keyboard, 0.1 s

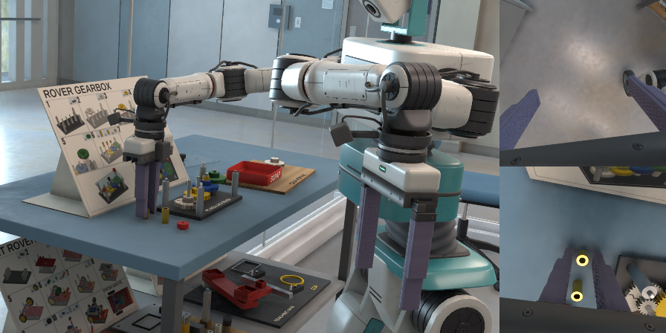R -191 482 1530, 0 100 0, 42 0 91, 28. L 211 358 911, 0 100 0, -26 0 96, 128. Base. Camera 1351, 2 23 97, 100 -8 0

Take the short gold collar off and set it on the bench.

R> r19 w2
